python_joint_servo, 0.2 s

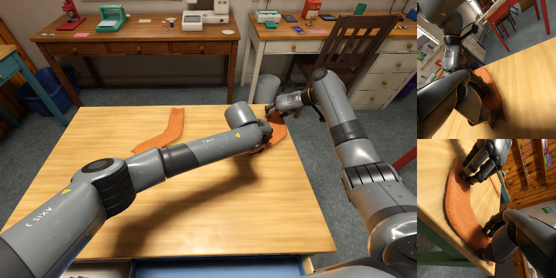R joints 32 39 4 62 76 -77 -97, 670 -415 134, 44 -1 -90, 22 97 9, 36, tips 16 21 124, 26 73 125, 6 73 125, -13 40 67. L joints 65 -1 -72 67 46 -49 16, 534 -278 133, 10 0 -100, -41 91 -4, 38, tips 16 -20 124, 26 -74 124, 6 -74 125, -13 -40 67. Torso joints 591. Base. Head -12 49. Camera 125 -15 678, 65 -13 -75, -20 -98 0
right.servo_j([0.566, 0.689, 0.075, 1.080, 1.325, -1.342, -1.694])
right.gripper.move(0.036)
right.move_thumb(0.016, 0.021, 0.124)
right.move_index(0.026, 0.073, 0.125)
right.move_middle(0.006, 0.073, 0.125)
right.move_ring(-0.013, 0.040, 0.067)
left.servo_j([1.137, -0.020, -1.257, 1.163, 0.800, -0.848, 0.285])
left.gripper.move(0.038)
left.move_thumb(0.016, -0.020, 0.124)
left.move_index(0.026, -0.074, 0.124)
left.move_middle(0.006, -0.074, 0.125)
left.move_ring(-0.013, -0.040, 0.067)
torso.move(0.591)
base.move(0.000, 0.000, 0.000)
head.move(-0.201, 0.852)

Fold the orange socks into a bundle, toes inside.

right.servo_j([0.579, 0.686, 0.073, 1.052, 1.328, -1.341, -1.707])
right.gripper.move(0.027)
right.move_thumb(0.017, 0.027, 0.124)
right.move_index(0.026, 0.068, 0.125)
right.move_middle(0.006, 0.068, 0.125)
right.move_ring(-0.013, 0.040, 0.066)
left.servo_j([1.140, -0.037, -1.259, 1.131, 0.808, -0.834, 0.275])
left.gripper.move(0.030)
left.move_thumb(0.017, -0.025, 0.124)
left.move_index(0.026, -0.070, 0.124)
left.move_middle(0.006, -0.069, 0.125)
left.move_ring(-0.013, -0.040, 0.066)
